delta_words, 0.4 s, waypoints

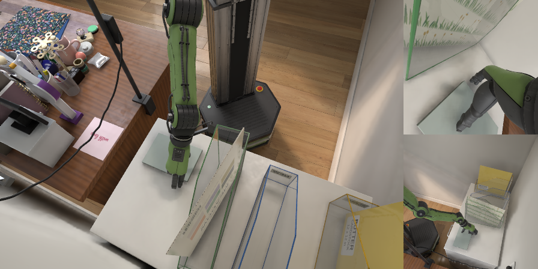R -132 767 266, -20 97 13, -17 9 -98, 96, tips 15 -11 123, 24 102 125, 7 104 126, -10 40 66. Camera 794, -7 89 45, 100 8 0

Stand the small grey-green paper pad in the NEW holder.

R right 8 away 33 tipaway 4 ccw 3 tipleft 2t500501501i500501500m500500500r500500499
